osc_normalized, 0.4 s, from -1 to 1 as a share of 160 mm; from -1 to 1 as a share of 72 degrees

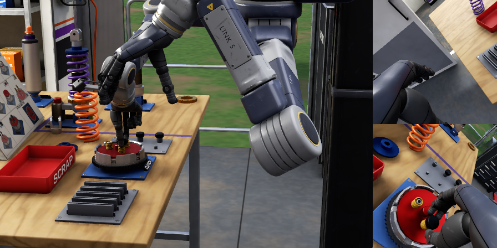R 463 -89 90, 0 0 -100, 12 -99 1, 23, tips 13 27 124, 24 66 125, 5 65 125, -10 39 63, -21 40 56. L 305 370 328, 0 0 -100, -100 0 0, 96, tips 15 12 123, 21 -106 124, 4 -106 125, -13 -107 122, -28 -104 102. Base. Camera 61 1433 603, 14 -95 -29, -99 -15 -1

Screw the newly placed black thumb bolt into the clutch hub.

[0.002, -0.004, 0.000, -0.002, 0.002, 0.660, 0.46, 0.000, 0.000, 0.000, 0.001, 0.007, -0.002, 0.000, 0.017, -0.001, 0.000, -0.001, 0.010, -0.002, 0.000, 0.013, 0.000, 0.000, 0.000, 0.000, 0.000, 0.000, -1.00, 0.000, 0.000, 0.000, 0.000, 0.000, 0.000, 0.000, 0.000, 0.000, 0.000, 0.000, 0.000, 0.000, 0.000, 0.000, 0.000, 0.000, 0.000]
